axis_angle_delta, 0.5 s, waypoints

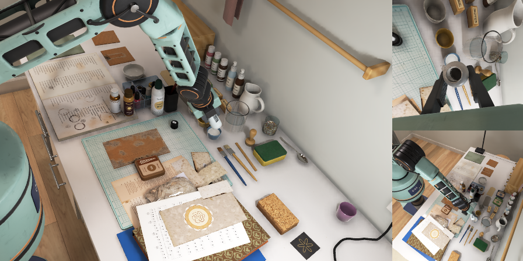R 724 39 96, 50 12 -86, 87 -9 49, 34. Camera 167 -633 883, 43 57 -70, 86 -49 12

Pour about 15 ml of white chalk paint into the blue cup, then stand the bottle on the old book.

position: -13.3 4.2 1.0; rotation: 0.63 0.50 -0.59 16.5; gripper: 2.4
